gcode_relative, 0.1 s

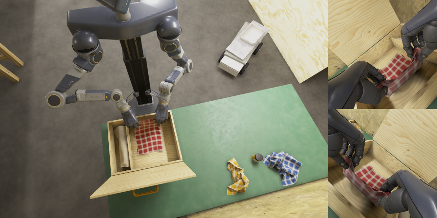R 396 -56 982, 7 17 -98, 97 23 11, 0, tips 16 43 123, 20 58 126, 4 57 125, -13 50 121, -28 52 109. L 400 71 983, 7 -18 -98, -95 28 -11, 0, tips 17 -44 122, 22 -58 126, 5 -57 125, -12 -52 122, -28 -53 109. Base. Camera 776 42 2060, -38 7 -92, 20 98 0

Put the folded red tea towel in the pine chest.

T1 G91 G1 X7.3 Y-1.1 Z-2.2 A0.1 B0.8 C-0.1 S0.0
T2 G91 G1 X7.9 Y-0.5 Z-2.4 A0.1 B0.7 C-0.1 S0.0
